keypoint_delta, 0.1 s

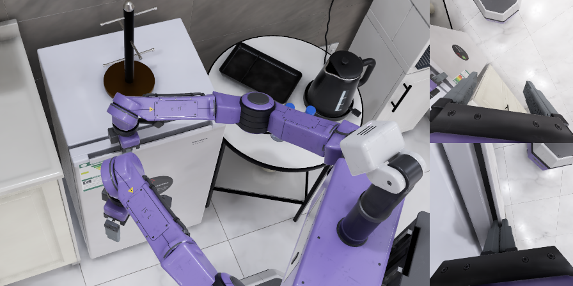R -76 1467 823, 0 100 0, 38 0 -93, 6. L -55 1252 528, 0 100 0, -39 0 -92, 94. Camera 2305, 10 86 50, 99 -12 0

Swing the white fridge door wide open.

R510500480500501495499501506 L501499499500501501500501501
